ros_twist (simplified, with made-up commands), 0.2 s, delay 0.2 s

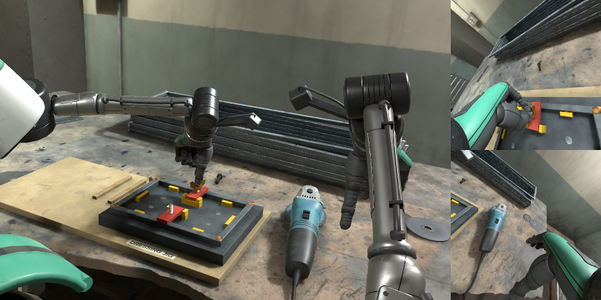R 609 -347 203, 0 1 -100, 100 5 0, 96, tips 15 -12 123, 21 106 124, 4 106 125, -13 107 122, -28 104 102. L 695 41 96, -3 3 -100, -69 -73 0, 0, tips 15 -39 124, 17 -53 124, 7 -44 64, -10 -43 57, -22 -41 52. Base. Camera 6 -509 500, 77 53 -35, 59 -80 7

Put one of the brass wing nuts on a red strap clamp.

right_twist: {linear: {x: 0.000, y: 0.000, z: 0.000}, angular: {x: 0.00, y: 0.00, z: 0.00}}
right_gripper: {position: 0.096}
right_thumb: {thumb_x: 0.000, thumb_y: 0.000, thumb_z: 0.000}
right_index: {index_x: 0.000, index_y: 0.000, index_z: 0.000}
right_middle: {middle_x: 0.000, middle_y: 0.000, middle_z: 0.000}
right_ring: {ring_x: 0.000, ring_y: 0.000, ring_z: 0.000}
right_little: {little_x: 0.000, little_y: 0.000, little_z: 0.000}
left_twist: {linear: {x: 0.000, y: -0.001, z: 0.052}, angular: {x: 0.00, y: 0.00, z: 0.00}}
left_gripper: {position: 0.001}
left_thumb: {thumb_x: 0.000, thumb_y: 0.000, thumb_z: 0.000}
left_index: {index_x: 0.000, index_y: 0.000, index_z: 0.000}
left_middle: {middle_x: 0.000, middle_y: 0.000, middle_z: 0.000}
left_ring: {ring_x: 0.000, ring_y: 0.000, ring_z: 0.000}
left_little: {little_x: 0.000, little_y: 0.000, little_z: 0.000}
cmd_vel: {linear: {x: 0.000, y: 0.000}, angular: {z: 0.00}}
